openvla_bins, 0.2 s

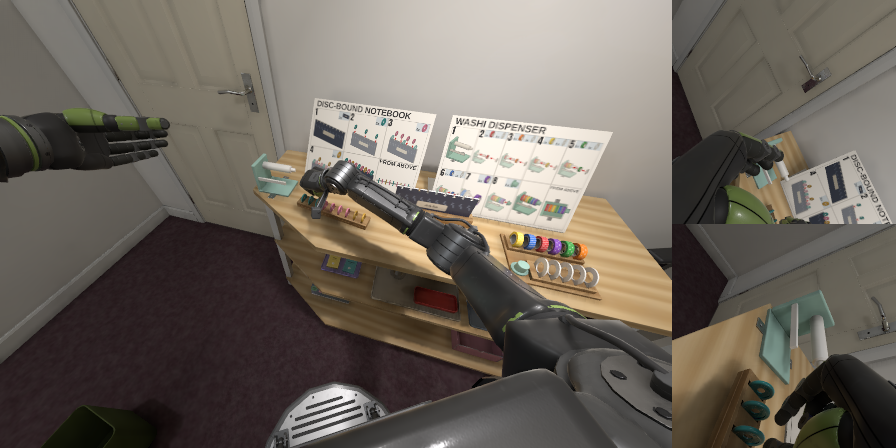R -64 -97 747, 10 25 96, -86 -46 21, 5, tips 15 32 125, 15 61 125, 6 44 75, -10 40 66, -21 39 59. L -287 -158 362, 78 -29 55, 62 28 -73, 96, tips 15 12 123, 21 -106 124, 4 -106 125, -13 -107 122, -28 -104 102. Base. Camera 545, 0 -69 -73

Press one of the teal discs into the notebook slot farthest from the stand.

128 132 131 128 128 128 13 128 128 128 128 128 128 128 128 128 128 128 128 128 128 128 128 128 128 128 128 128 255 128 128 128 128 128 128 128 128 128 128 128 128 128 128 128 128 128 128
